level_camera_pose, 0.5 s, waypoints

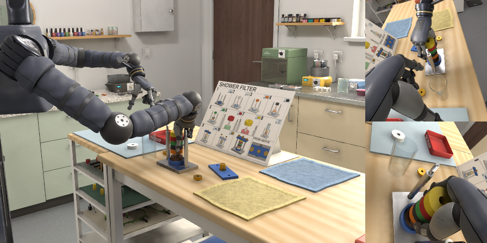R -28 445 1476, -14 99 -1, -9 0 100, 36, tips 15 20 124, 23 71 126, 6 72 125, -10 40 61, -21 39 55. L -168 326 1625, -18 94 -29, -85 0 53, 72, tips 15 12 123, 15 -106 124, 7 -44 74, -10 -40 66, -21 -40 59. Base. Camera 1370, 0 23 97, 100 2 0
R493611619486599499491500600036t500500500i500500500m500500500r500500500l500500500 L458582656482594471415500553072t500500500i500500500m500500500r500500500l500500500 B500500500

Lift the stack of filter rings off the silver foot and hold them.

R493590619486599499491500600021t504541484i498478493m499479491r500501496l500501497
